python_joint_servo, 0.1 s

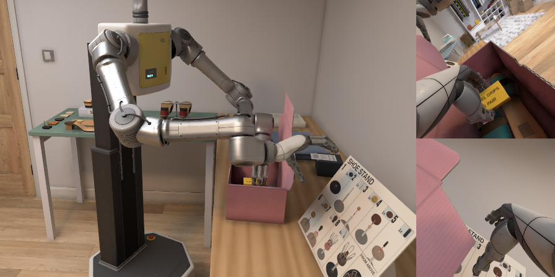R joints 42 40 -28 72 113 -21 -60, 856 -230 295, 60 46 -65, 51 41 76, 104, tips 9 -11 133, 25 112 135, 7 113 136, -11 113 131. L joints 44 26 -62 91 53 -51 -4, 610 -24 93, 0 0 -100, -36 93 0, 51, tips 13 -17 134, 24 -85 136, 7 -85 135, -11 -84 132. Torso joints 884. Base. Camera 1014 -1222 693, -43 84 -33, 88 47 2
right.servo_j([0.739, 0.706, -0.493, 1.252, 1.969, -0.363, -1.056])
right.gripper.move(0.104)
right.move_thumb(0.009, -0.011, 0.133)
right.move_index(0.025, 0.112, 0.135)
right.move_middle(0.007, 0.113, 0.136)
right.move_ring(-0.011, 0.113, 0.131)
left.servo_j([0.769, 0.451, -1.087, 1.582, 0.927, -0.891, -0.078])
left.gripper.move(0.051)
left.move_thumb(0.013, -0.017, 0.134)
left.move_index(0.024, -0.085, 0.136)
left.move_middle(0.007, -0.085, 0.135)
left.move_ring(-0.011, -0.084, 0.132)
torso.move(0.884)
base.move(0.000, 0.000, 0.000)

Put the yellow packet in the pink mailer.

right.servo_j([0.739, 0.706, -0.492, 1.251, 1.969, -0.364, -1.057])
right.gripper.move(0.103)
right.move_thumb(0.009, -0.012, 0.132)
right.move_index(0.025, 0.113, 0.135)
right.move_ring(-0.011, 0.114, 0.131)
left.servo_j([0.757, 0.438, -1.095, 1.548, 0.921, -0.865, -0.098])
left.gripper.move(0.036)
left.move_thumb(0.012, -0.025, 0.133)
left.move_index(0.024, -0.080, 0.135)
left.move_middle(0.007, -0.082, 0.134)
left.move_ring(-0.011, -0.083, 0.131)
